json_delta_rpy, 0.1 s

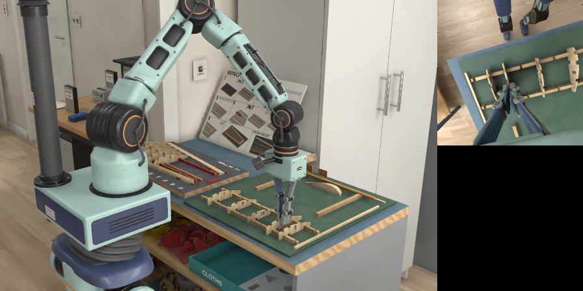R 407 -181 39, 0 0 -100, 0 100 0, 2. Base. Camera -592 -1081 701, 62 72 -33, 76 -65 -1

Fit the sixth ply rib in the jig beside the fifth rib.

{"arm": {"position": {"x": 0.0, "y": 0.0, "z": 6.0}, "grip": 0.00}}
